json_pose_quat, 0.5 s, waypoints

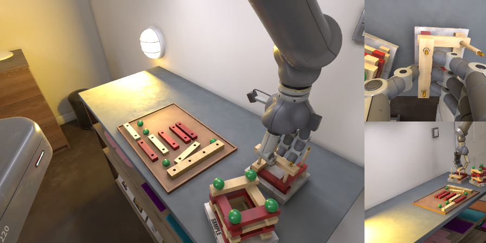R 655 132 127, 3 0 -100, 90 43 2, 17, tips 0 -21 176, 30 19 178, 0 19 178, -30 19 178. Base. Camera 366 -195 531, 12 79 -60, 98 -20 -6
{"arm": {"position": [0.655, 0.132, 0.127], "rotation": [0.011, 0.536, 0.844, 0.007], "gripper": 0.017, "thumb": [0.000, -0.021, 0.176], "index": [0.030, 0.019, 0.178], "middle": [0.000, 0.019, 0.178], "ring": [-0.030, 0.019, 0.178]}, "base": [0.000, 0.000, 0.000]}

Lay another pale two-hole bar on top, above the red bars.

{"arm": {"position": [0.655, 0.132, 0.081], "rotation": [0.011, 0.536, 0.844, 0.008], "gripper": 0.003, "thumb": [0.000, -0.010, 0.172], "index": [0.030, 0.012, 0.176], "middle": [0.000, 0.013, 0.177], "ring": [-0.030, 0.012, 0.175]}}
